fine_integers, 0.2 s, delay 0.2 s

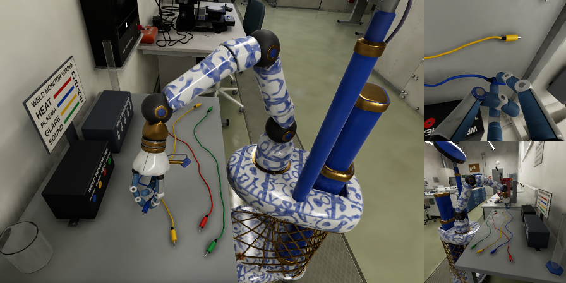R 377 439 90, -2 40 -92, -4 91 40, 20, tips 0 29 102, 13 3 150, -12 4 149. Base. Camera 131 776 650, 19 -74 -65, -95 -30 7
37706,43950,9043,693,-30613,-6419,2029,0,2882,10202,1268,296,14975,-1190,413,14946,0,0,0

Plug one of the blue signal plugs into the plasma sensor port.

40512,42274,9245,-4176,-30989,-6561,512,0,2877,10203,360,132,14634,-302,246,14537,2,-1,0
